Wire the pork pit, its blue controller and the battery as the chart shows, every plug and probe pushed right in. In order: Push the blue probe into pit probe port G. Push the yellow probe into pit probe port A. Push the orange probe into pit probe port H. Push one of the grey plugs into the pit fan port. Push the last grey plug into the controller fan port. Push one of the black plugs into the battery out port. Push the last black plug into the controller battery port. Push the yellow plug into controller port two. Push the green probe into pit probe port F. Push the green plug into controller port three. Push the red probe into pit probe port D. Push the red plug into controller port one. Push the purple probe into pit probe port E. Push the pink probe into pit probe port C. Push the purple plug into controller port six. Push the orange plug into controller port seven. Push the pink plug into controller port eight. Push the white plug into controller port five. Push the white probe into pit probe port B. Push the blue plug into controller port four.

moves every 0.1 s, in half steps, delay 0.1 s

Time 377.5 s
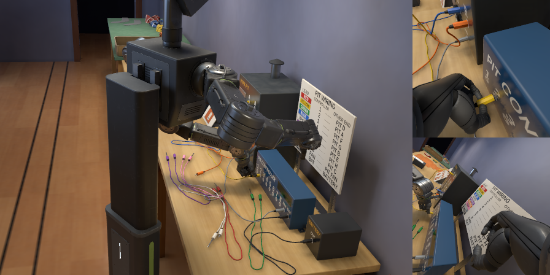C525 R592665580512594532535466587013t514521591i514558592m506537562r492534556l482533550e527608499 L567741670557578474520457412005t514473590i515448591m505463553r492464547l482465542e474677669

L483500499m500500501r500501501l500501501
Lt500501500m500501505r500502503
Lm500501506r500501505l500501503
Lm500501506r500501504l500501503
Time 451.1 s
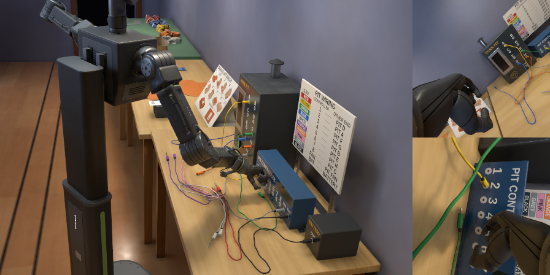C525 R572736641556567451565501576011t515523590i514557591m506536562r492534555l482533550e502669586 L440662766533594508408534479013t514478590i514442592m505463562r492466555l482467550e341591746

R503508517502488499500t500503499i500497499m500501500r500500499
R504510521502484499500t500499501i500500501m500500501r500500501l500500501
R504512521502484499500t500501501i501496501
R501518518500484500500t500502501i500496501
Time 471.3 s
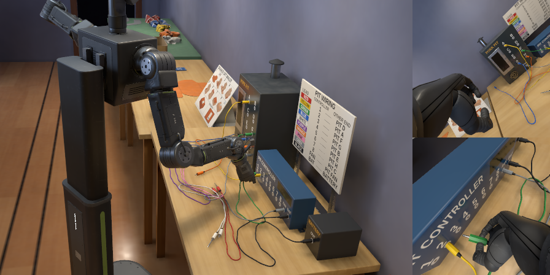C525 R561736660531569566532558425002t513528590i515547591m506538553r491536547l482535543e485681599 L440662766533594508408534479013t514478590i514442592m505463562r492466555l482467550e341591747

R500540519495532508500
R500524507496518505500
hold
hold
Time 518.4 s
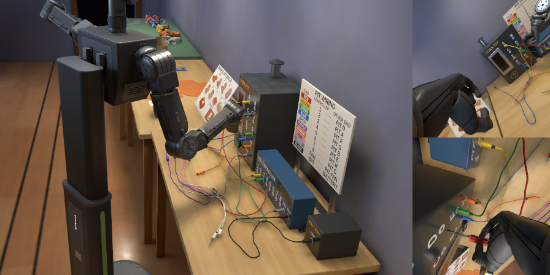C525 R547694709521510597486599493002t513528591i515547592m505537553r491537547l482535543e489682617 L440662766533594508408534479013t514478590i514442592m505463562r492466555l482467550e341591746

R508498498
R506498499
hold
hold
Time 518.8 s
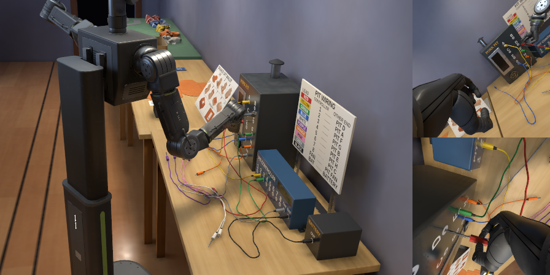C525 R548694709521510597486599493002t513528591i515547592m505537553r491537547l482535543e490681617 L440662766533594508408534479013t514478590i514442592m505463562r492466555l482467550e341591746

hold
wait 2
R503500498
R507500500
R514500501
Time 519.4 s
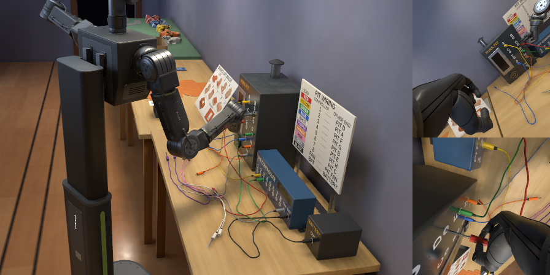C525 R548694710521510597486599493002t513528591i515547592m505537553r491537547l482535543e490681618 L440662766533594508408534479013t514478590i514442592m505463562r492466555l482467550e341591746

R517500501
R519500500
R516500500
hold
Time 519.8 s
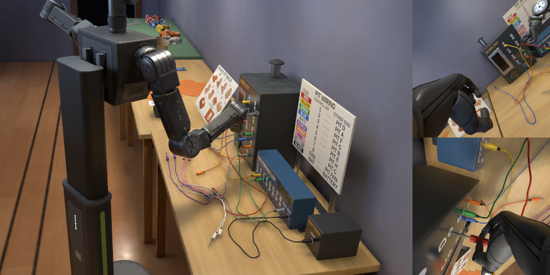C525 R551694710521510597486599493002t513528591i515547592m505537553r491537547l482535543e492680619 L440662766533594508408534479013t514478590i514442592m505463562r492466555l482467550e341591746

R504498500
hold
hold
hold
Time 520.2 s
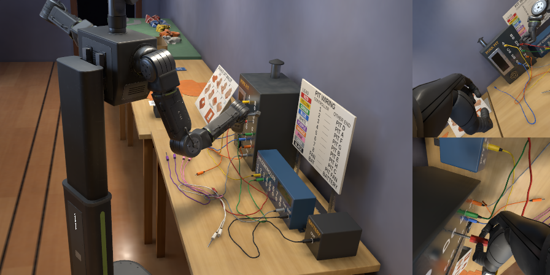C525 R552694710522510597486599493002t513528590i515547592m505537553r491537547l482535543e492680619 L439662766533594508408534479013t514478590i514442592m505463562r492466555l482467550e341591746

R502500496497500499500
R505500497485500495500t502511495i502489494
R509498499470500493500t503512494i503488493
R512498500459500490500t503514493i502486491
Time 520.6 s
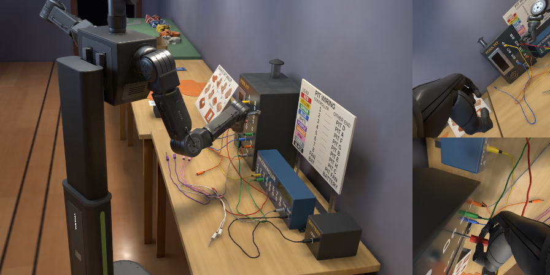C525 R552694710522516596488598486002t513528590i515547592m505537553r491537547l482535543e494680620 L439662766533594508408534479013t514478590i514442592m505463562r492466555l482467550e341591746

R514498503459502490500t503516492i503485490
R513500502484502496500t504517491i504484489
R512500500511500503500i503483489
R511500498533500508500t505517491
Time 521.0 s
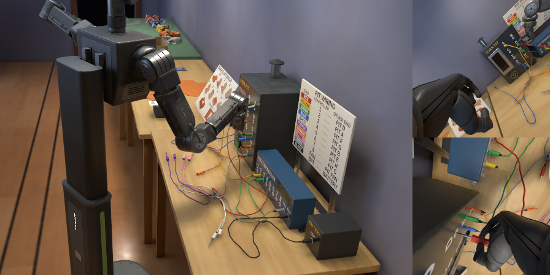C525 R553694711523528593490596474001t512528590i515547592m505537553r491537547l482535543e497678623 L439662766533594508408534479013t514478590i514442592m505463562r492466555l482467550e341591747

R511498498544500511500
R506500499548500510500
R506500499548500510500
R506500499548500510500
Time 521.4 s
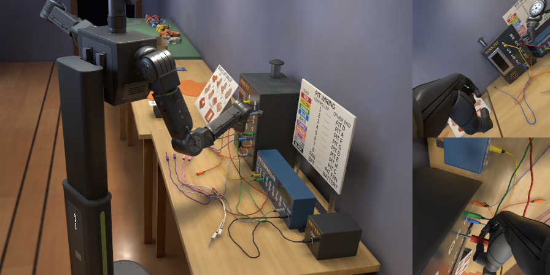C525 R554693711521505598484599498001t512528590i516547592m505537553r491537547l482535543e492680620 L440662766533594508408534479013t514478590i514442592m505463562r492466555l482467550e341591747

R509498499544500511500
R509498499519500505500
R511498498491500496500
R511498498467500492500
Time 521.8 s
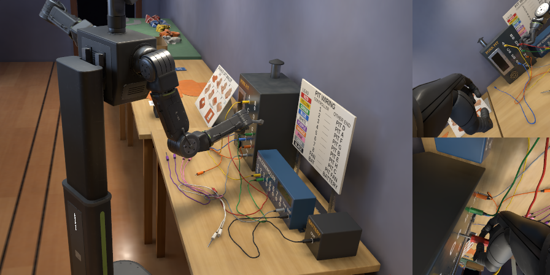C525 R554693711521493597481597512001t512528590i516547592m505537553r491537547l482535543e491681620 L439662766533594508408534479013t514478590i514442592m505463562r492466555l482467550e341591747

R511498498457500491500
R511498498453500489500
R511498498452500490500
R512498500451500488500
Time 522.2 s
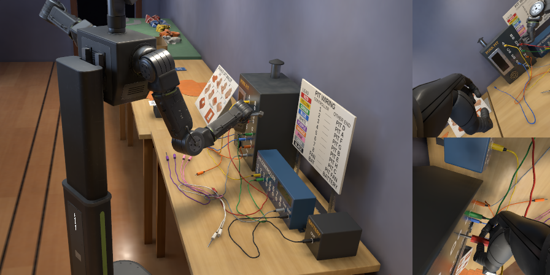C525 R555694711521516597487598487001t512528590i516547592m505537553r491537547l482535543e496679622 L439662766533594508408534479013t514478590i514442592m505463562r492466555l482467550e341592747

R512500500456502489500
R512498500481502495500
R512500500511500503500
R513500502535500507500
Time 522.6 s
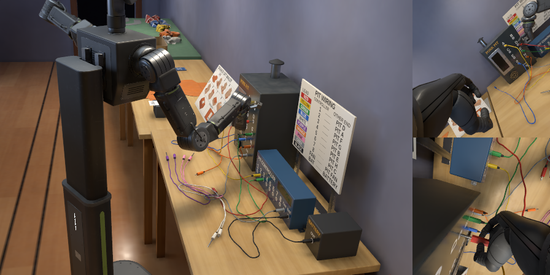C525 R555694711522529593490596473001t512529590i516547592m505537553r491537547l482535543e499677624 L439662766533594508408534479013t514478590i514442592m505463562r492466555l482467550e341592747

R512500500543500509500
R513500499532500506500
R512498500519500505500
hold
